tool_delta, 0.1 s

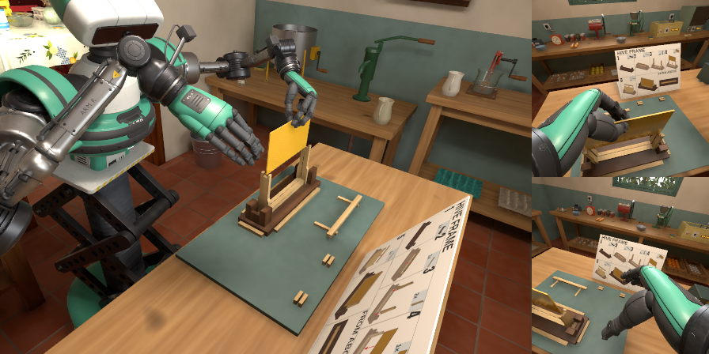R -43 296 575, 34 87 36, 82 -9 -57, 96, tips 15 -12 123, 21 106 124, 4 106 125, -13 107 122, -28 104 102. L 100 351 824, -23 83 -50, -88 4 47, 0, tips 16 -38 124, 25 -51 126, 7 -53 125, -10 -43 56, -22 -42 51. Base. Camera 629, 4 54 84, 100 -7 0

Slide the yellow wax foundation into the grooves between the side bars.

R500500500t500500500 L496500504500500500500t502488496i498507497m499506497r500500500l500500500 B500500500
